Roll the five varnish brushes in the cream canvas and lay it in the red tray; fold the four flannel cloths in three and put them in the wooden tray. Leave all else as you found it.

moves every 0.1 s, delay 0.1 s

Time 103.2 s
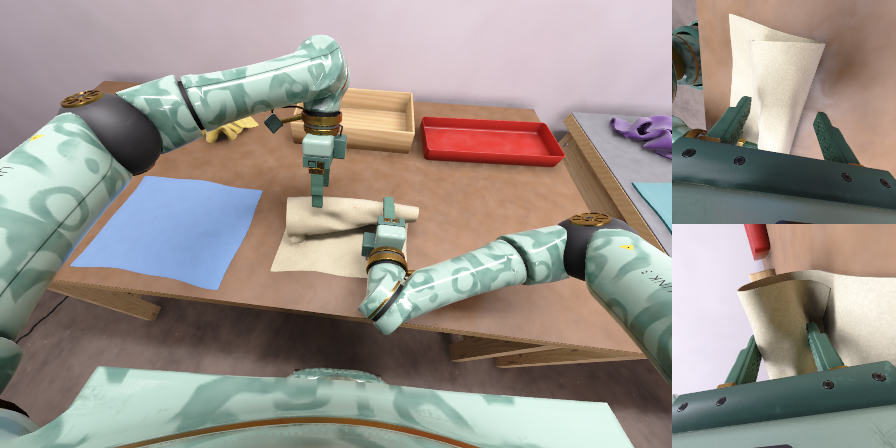C558 R527613325514524596497597476053e589580285 L494603328496594466513534593076e434552308

hold
hold
hold
hold
hold
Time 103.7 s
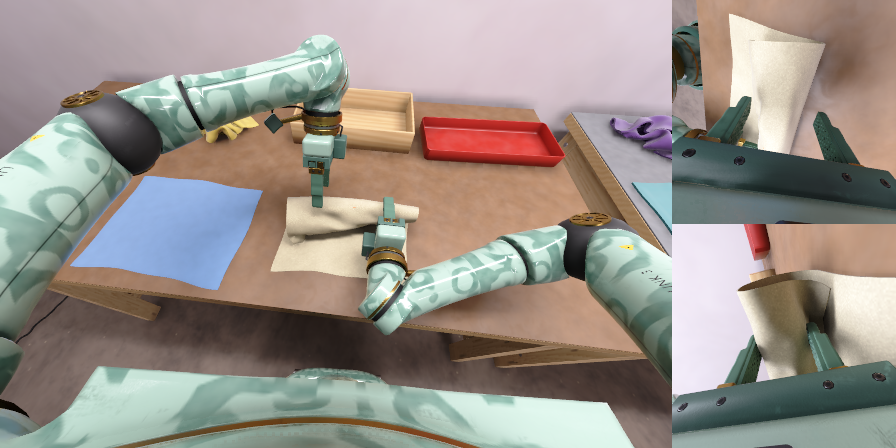C558 R527613325514524596497597476053e589580285 L494603328496594466513534593076e434552308

hold
hold
hold
L499504496506500499522e491508498
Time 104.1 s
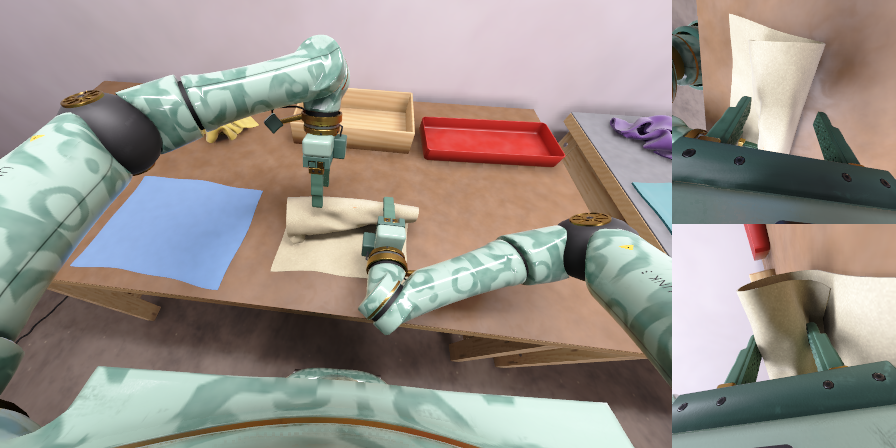C558 R527613325514524596497597476053e589580285 L494603328496594466513534593076e434552308

L499508493513500499530
L499512491517500498500
L499514491516500498500
L500517491512500498500
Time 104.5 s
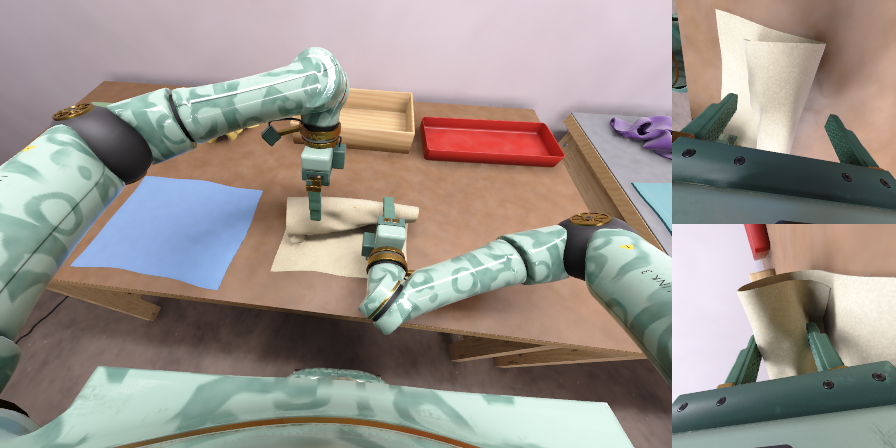C558 R527613325513524596497597476053e589580285 L494608325498599484514517598106e427557306

L500520491508500499500
L499522491
L499522493
L499520496
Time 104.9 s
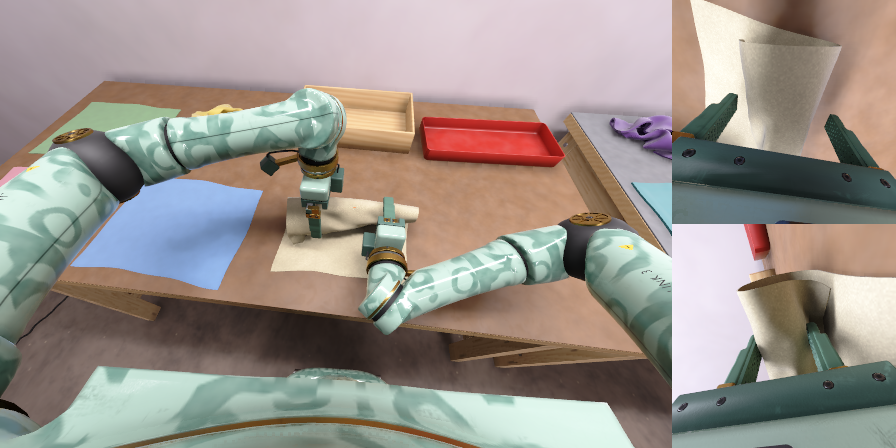C558 R527613325513524596497597476053e589580285 L494615322499600493514507599106e424562304

L500517497500500500497
L500510499
hold
L500500501500500500497
